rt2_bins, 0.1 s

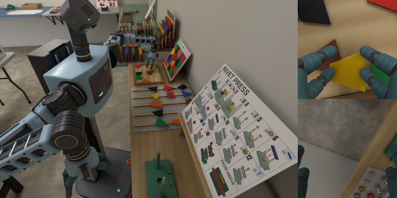R 249 -402 229, 0 0 -100, 73 68 0, 112, tips 19 -66 131, 19 66 131, -19 66 131, -19 -66 131. L 188 659 51, -23 -4 -97, -12 99 -1, 29, tips 18 24 130, 19 -21 130, -19 -26 131, -19 26 131. Base. Camera 486 -607 747, -18 75 -63, 97 23 0

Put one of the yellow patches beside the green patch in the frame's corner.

0 128 128 128 128 128 128 0 128 128 128 128 128 128 128 128 128 128 128 128 121 139 125 127 128 136 190 128 128 128 128 128 128 128 128 128 128 128 128 128 128 128
